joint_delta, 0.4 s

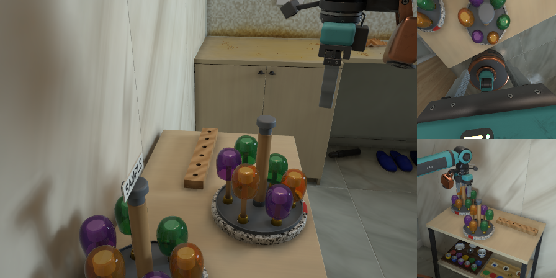R joints 30 -15 99 0 96 167, 436 -216 1100, 0 0 -100, -29 -96 0, 80. Camera 620 371 1316, 4 -88 -47, -100 -4 0

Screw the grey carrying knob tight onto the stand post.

done
